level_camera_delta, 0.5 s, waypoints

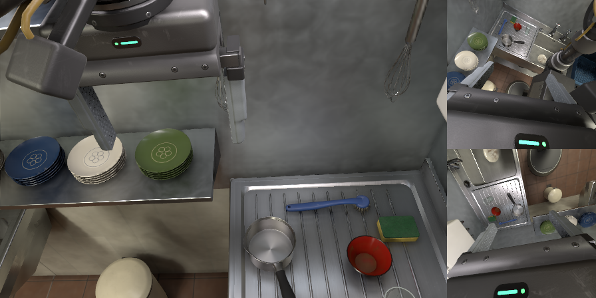R -74 226 220, 0 100 0, -100 0 2, 110. L -497 213 242, 68 73 5, 15 -7 -99, 110. Camera 1873, -9 76 65, 99 11 0

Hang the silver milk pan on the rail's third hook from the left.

R523525517491493493480
